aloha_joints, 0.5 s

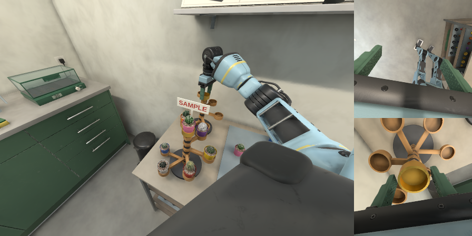R joints 98 48 -51 56 -114 109 166, 576 -505 253, 0 0 -100, -27 96 0, 63. L joints 25 125 14 115 130 -91 43, 334 396 420, 0 0 -100, 26 -97 0, 110. Torso joints 463. Base. Head -32 40. Camera 150 -45 590, 65 -41 -64, -53 -85 0
[0.441, 2.185, 0.241, 2.005, 2.271, -1.594, 0.750, 1.00, 1.704, 0.840, -0.898, 0.982, -1.991, 1.909, 2.892, 0.58, 0.463, 0.000, 0.000, 0.000, -0.559, 0.698]

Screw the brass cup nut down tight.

[0.442, 2.185, 0.242, 2.004, 2.271, -1.594, 0.750, 1.00, 1.723, 0.851, -0.945, 0.985, -1.956, 1.891, 2.358, 0.58, 0.463, 0.000, 0.000, 0.000, -0.559, 0.698]
